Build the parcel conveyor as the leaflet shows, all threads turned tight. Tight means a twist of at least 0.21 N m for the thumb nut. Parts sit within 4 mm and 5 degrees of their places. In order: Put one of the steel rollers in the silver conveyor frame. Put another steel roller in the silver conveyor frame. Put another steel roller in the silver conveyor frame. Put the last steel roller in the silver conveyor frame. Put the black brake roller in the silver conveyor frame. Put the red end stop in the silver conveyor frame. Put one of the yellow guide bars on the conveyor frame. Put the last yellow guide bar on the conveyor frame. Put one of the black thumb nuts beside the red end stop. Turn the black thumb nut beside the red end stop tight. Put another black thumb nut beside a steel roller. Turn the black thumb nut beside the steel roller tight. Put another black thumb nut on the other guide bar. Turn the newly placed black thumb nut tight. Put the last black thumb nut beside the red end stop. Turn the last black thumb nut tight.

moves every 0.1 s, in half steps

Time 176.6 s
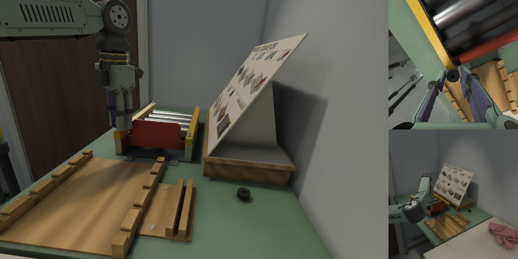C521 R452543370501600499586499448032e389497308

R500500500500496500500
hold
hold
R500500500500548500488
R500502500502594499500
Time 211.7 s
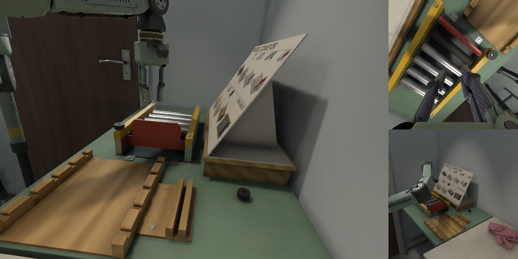C521 R473529394501600499416501446034e415484327

B553533500
B550531500
B546529500
B540525500
B530519500
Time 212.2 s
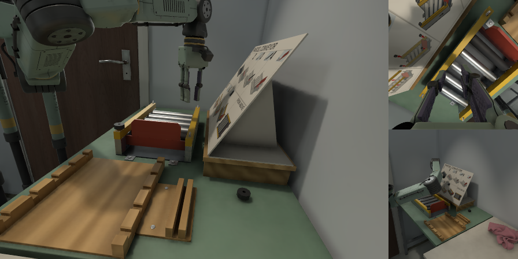C521 R502529407501600499416500446034e443484340

B519512500
B507504500
hold
hold
hold
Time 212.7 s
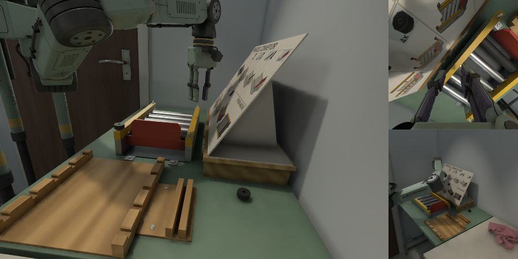C521 R506529409501600499416500446034e448484343

hold
hold
hold
R502500506500494500503
R502502512501484502500
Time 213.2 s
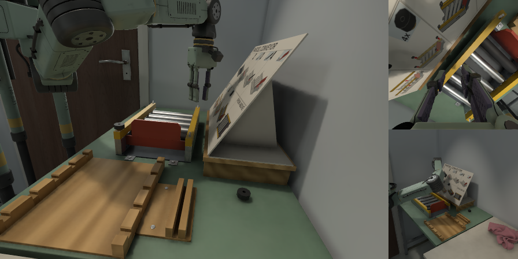C521 R507529410501600499418500443037e449484343

R504504524501470502500
R507504534503458503500
R509504541503450503500
R508504546503444503500
R507506548502442506500
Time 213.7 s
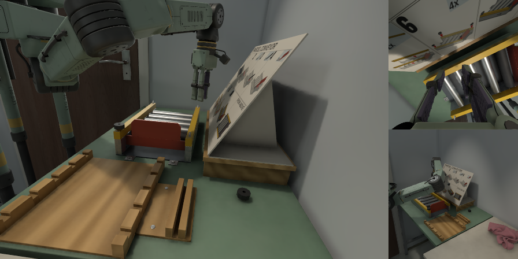C521 R509530420497600501450499413037e456488349

R508506546502442506500
R508506546503444503500
R508506546501442504500
R508504546499442504500e530500547
R508506546500442506500e524488549
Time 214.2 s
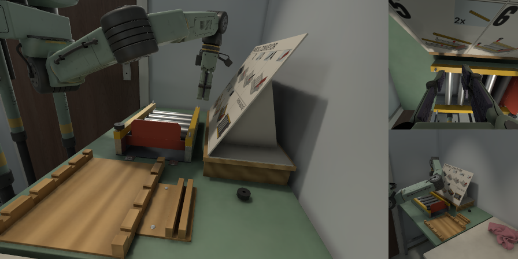C521 R511531433492600498502499400037e466491360

R508504546499444504500
R508504546499442504500
R508506546499442504500
R508506546499442504500e519496553
R508506546497444505500e511482555
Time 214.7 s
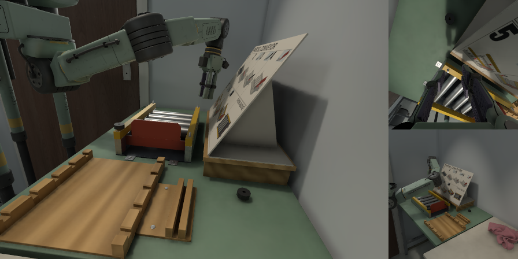C521 R514533445489599492554499416037e472491374

R508504546497442503500
R510504545496442501500
R510506543496442501500
R508506546495442504500
R512506544494442502500
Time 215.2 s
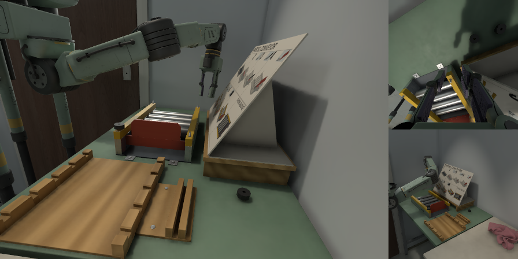C521 R516534457492598482590499456037e476491390

R523510539494442502500
R539516530496444501500e503494549
R564522515496448501500e500492544
R587526502496450499500
R604532492495450497500
